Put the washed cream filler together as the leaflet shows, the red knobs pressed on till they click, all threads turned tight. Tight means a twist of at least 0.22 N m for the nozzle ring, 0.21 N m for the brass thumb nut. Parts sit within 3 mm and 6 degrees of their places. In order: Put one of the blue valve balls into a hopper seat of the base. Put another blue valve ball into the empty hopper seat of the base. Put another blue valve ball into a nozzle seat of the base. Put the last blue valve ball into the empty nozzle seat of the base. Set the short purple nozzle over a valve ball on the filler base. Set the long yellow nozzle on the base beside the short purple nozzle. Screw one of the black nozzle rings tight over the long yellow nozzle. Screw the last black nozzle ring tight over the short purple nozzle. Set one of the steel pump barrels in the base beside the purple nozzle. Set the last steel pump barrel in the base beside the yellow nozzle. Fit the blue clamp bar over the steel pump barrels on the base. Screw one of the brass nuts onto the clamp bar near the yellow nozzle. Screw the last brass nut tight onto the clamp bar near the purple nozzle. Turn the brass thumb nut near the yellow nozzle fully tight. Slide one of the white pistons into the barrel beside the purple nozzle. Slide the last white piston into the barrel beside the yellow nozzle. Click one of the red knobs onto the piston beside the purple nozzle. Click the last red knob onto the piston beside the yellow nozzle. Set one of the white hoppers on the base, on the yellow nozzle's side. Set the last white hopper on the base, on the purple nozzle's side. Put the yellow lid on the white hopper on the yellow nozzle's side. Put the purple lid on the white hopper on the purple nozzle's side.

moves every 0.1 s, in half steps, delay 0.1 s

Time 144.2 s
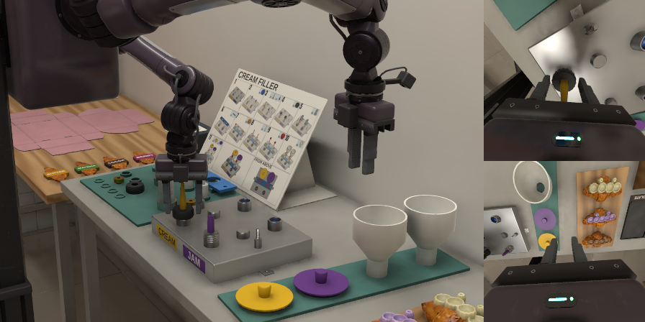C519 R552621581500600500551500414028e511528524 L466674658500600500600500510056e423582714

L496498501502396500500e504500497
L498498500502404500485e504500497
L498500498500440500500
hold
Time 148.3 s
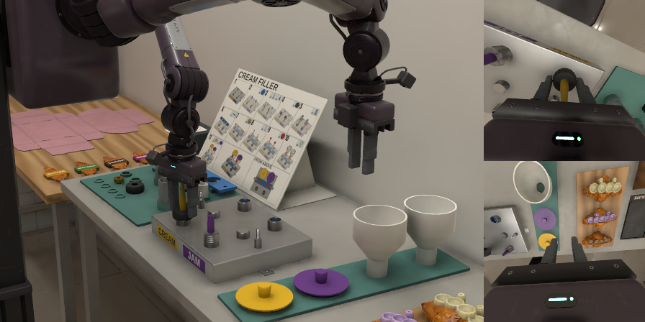C519 R552621581500600500551500414028e511527524 L466675658500600501427500568055e447551706

hold
L496498503500492500500
L496498503500456500500
L496500501500416500500
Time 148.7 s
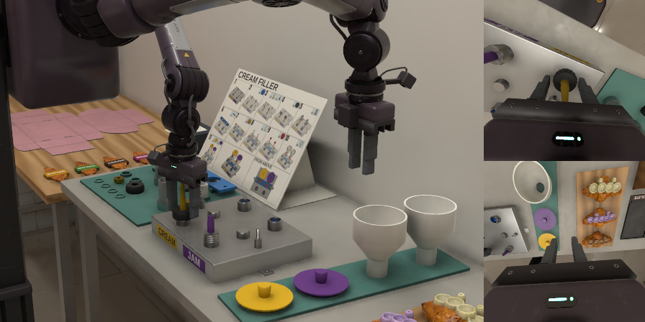C519 R552621581500600500551500414028e511527524 L466675658500600500422500562056e447551707

L498500500500400500500
L498500500500398500500
L498500500500398500500
L496498501500398500500
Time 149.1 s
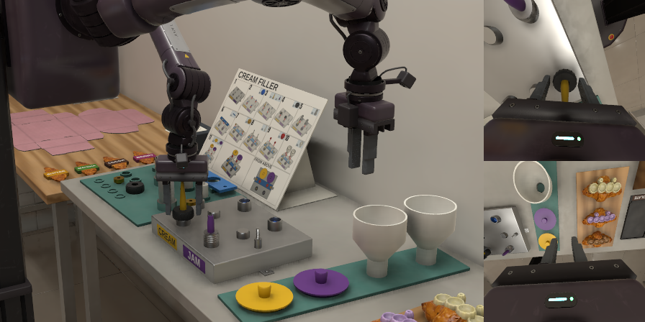C519 R552621581500600500551500414028e511527524 L466675658499600500400499491056e441558711

L496498501500398500500
L496500501500398500500
L498500500502398500500
L498500500502398500500
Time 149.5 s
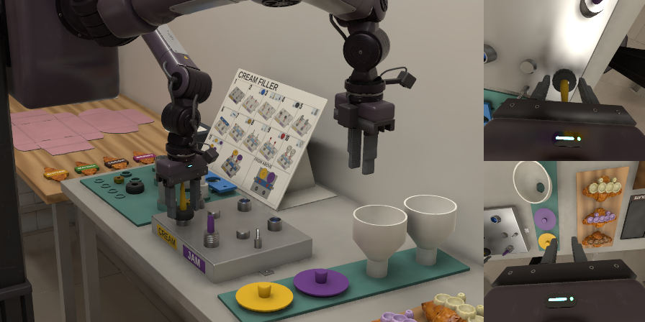C519 R552621581500600500551500414028e511527524 L466675658499600499429499430056e436565714

L498500500500398500500
L498498500500398500500e482522504
L496498501500398500500
L498500500500396498500
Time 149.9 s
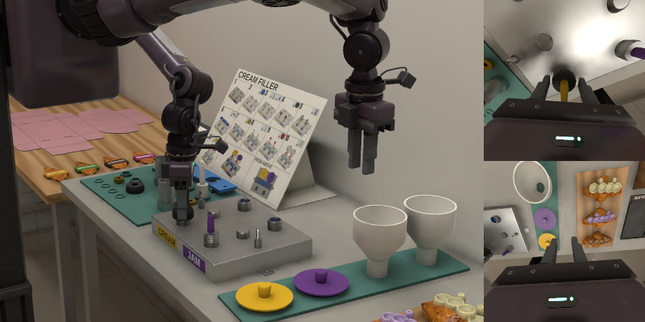C519 R552621581500600500551500414028e511527524 L466674658499600500510500400056e431571715

L498500500500398500500
L496498501500398500500
L498500500502398500500
L498500500500398500500e491518496
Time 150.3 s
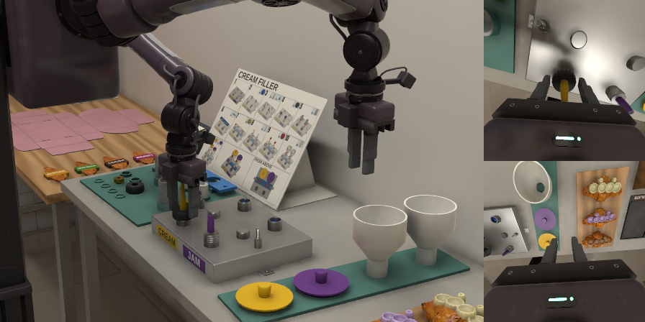C519 R552621581500600500551500414028e511527524 L466675658500600499571499430056e426577715

L498498500500398500500
L496498501500398500500
L496500501500398500500
L498500500500398500500
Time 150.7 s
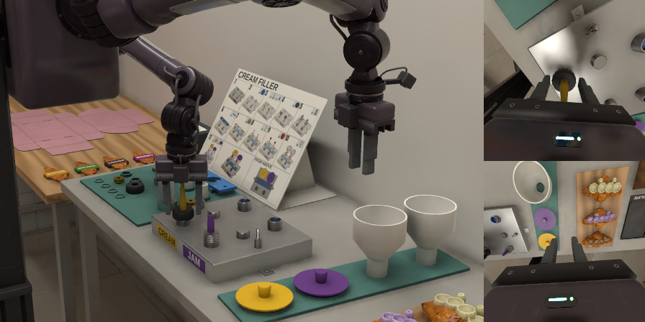C519 R552621581500600500551500414028e511527524 L466675658500600500599500511056e423582714

L498500500500398500500e501504496
L498500500502404500485
L498498500500440500500e504502497
hold
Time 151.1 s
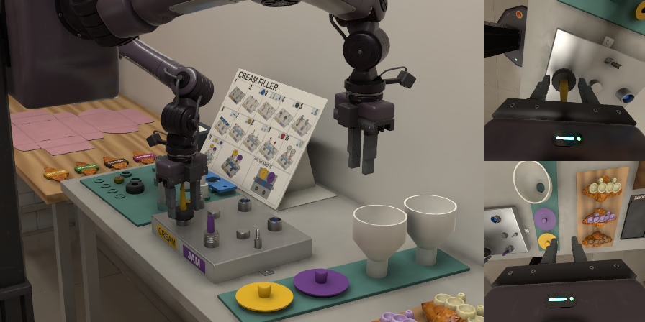C519 R552621581500600500551500414028e511527524 L466675658500600500571500570056e421585713

hold
hold
hold
L498498500502508500500
L498498500502546498500
